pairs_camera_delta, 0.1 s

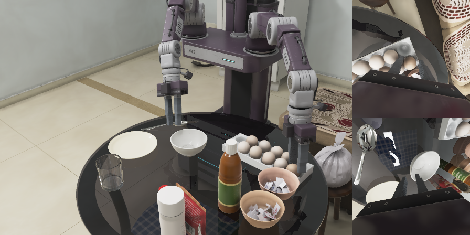R -8 16 1238, 5 100 -1, 75 -5 -66, 28. L 371 144 1051, 7 94 35, 14 33 -93, 48. Camera 1239, -5 -87 -49

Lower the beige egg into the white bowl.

R: position x=+0 y=+0 z=+0 | L: position x=+0 y=+7 z=+3 rotation rx=-0.1 ry=+0.0 rz=+0.0
